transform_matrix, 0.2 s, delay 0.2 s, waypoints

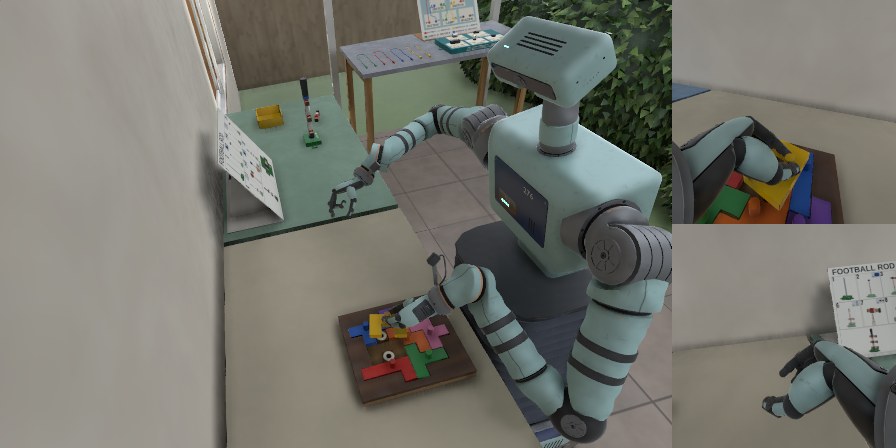R 449 -301 130, 33 69 -64, 90 -43 0, 20, tips 13 17 105, 13 62 105, 5 36 63. L 428 52 96, 44 -61 -66, -81 -59 0, 2, tips 13 -30 105, 13 -51 105, 6 -37 53. Base. Camera 607 590 848, -12 -76 -64, -97 23 -10
right matrix: 0.275 0.901 0.334 0.449 0.576 -0.433 0.694 -0.301 0.770 0.001 -0.638 0.130; gripper: 0.020; thumb: 0.013 0.017 0.105; index: 0.013 0.062 0.105; middle: 0.005 0.036 0.063
left matrix: 0.392 -0.807 0.442 0.428 -0.532 -0.591 -0.606 0.052 0.750 0.003 -0.661 0.096; gripper: 0.002; thumb: 0.013 -0.030 0.105; index: 0.013 -0.051 0.105; middle: 0.006 -0.037 0.053
base: 0.000 0.000 0.000

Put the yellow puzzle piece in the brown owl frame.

right matrix: 0.274 0.903 0.330 0.449 0.578 -0.429 0.694 -0.301 0.769 0.001 -0.639 0.131; thumb: 0.013 0.016 0.104; middle: 0.005 0.036 0.062
left matrix: 0.535 -0.595 0.599 0.445 -0.398 -0.804 -0.442 0.079 0.745 -0.002 -0.667 0.076; gripper: 0.000; thumb: 0.014 -0.037 0.103; index: 0.014 -0.043 0.103; middle: 0.006 -0.037 0.054
